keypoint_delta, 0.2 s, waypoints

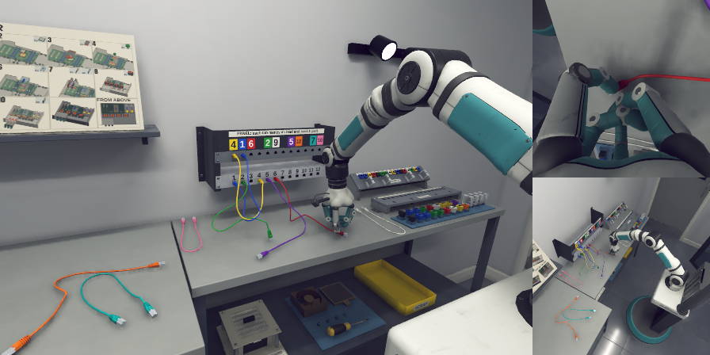R 259 424 872, 12 99 -5, 42 0 91, 22, tips 0 -19 133, -14 5 115, 11 15 133, -11 15 133, 21 7 90. Base. Camera 1308, 0 27 96, 100 -2 0

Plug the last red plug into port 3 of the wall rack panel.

R502510499502500504498500496t500500500i495502492m500500500r500500499l500499503 B500500500
